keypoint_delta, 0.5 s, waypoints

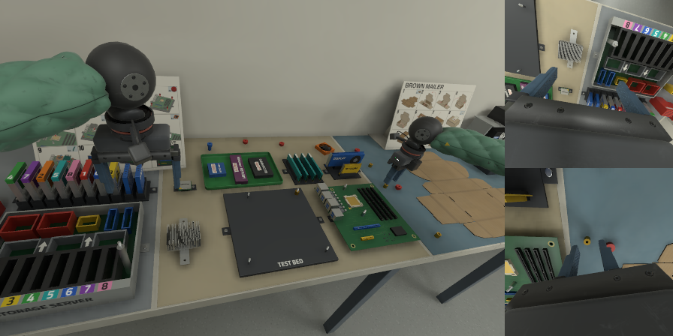R 591 534 664, -1 100 0, 88 1 48, 36. L -163 356 347, 1 100 0, -97 1 -24, 110. Base. Camera 1380, 9 64 77, 99 -14 0

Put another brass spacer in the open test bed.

R496530501 L500500500500500500500500500 B500500500
